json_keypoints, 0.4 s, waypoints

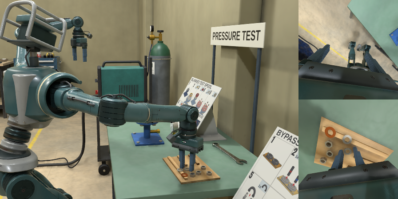R 369 -587 20, 1 0 -100, -19 98 0, 31. L 390 284 378, 0 0 -100, 0 -100 0, 110. Base. Camera -413 -1280 499, 64 74 -21, 76 -65 0
{"right": {"points": [367.8, -586.9, 140.1, 374.1, -611.8, 20.1, 364.2, -562.1, 20.0]}, "left": {"points": [390.3, 284.2, 497.9, 390.5, 219.1, 377.9, 390.4, 349.1, 377.8]}, "base": [0.0, 0.0, 0.000]}

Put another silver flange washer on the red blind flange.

{"right": {"points": [367.7, -587.0, 139.1, 372.6, -604.8, 19.2, 365.7, -569.6, 19.0]}, "left": {"points": [390.7, 284.1, 498.3, 390.8, 219.1, 378.3, 390.7, 349.1, 378.3]}, "base": [0.2, 0.4, 0.001]}
